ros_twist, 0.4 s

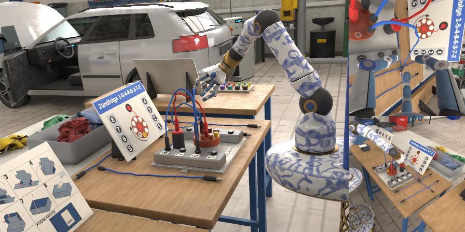R 578 -242 1059, 66 24 -71, 70 -55 46, 45, tips 0 -33 147, 25 14 147, -25 15 146. Base. Camera -21 1356 1496, 40 -86 -30, -91 -40 -9

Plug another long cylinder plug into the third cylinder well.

twist: {linear: {x: 0.184, y: -0.148, z: -0.031}, angular: {x: -1.18, y: 0.54, z: -0.27}}
gripper: {position: 0.042}
thumb: {thumb_x: 0.000, thumb_y: 0.007, thumb_z: 0.000}
index: {index_x: 0.000, index_y: 0.000, index_z: 0.000}
middle: {middle_x: 0.000, middle_y: 0.000, middle_z: 0.000}
cmd_vel: {linear: {x: 0.000, y: 0.000}, angular: {z: 0.000}}
